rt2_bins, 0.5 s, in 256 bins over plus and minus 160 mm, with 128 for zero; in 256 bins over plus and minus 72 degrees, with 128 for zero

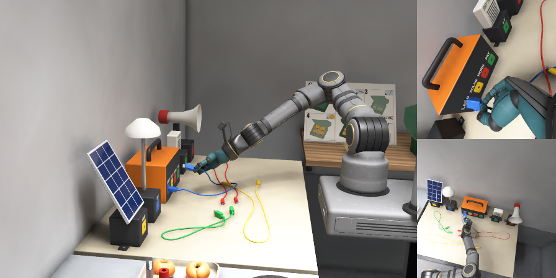R 570 -68 95, 70 67 -25, 37 -64 -68, 0, tips 15 30 91, 16 44 93, 5 38 53. Base. Camera 338 1408 579, 12 -96 -25, -99 -13 1

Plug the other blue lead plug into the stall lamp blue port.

0 131 214 109 163 157 117 253 128 128 128 128 128 128 128 128 128 128 128 128
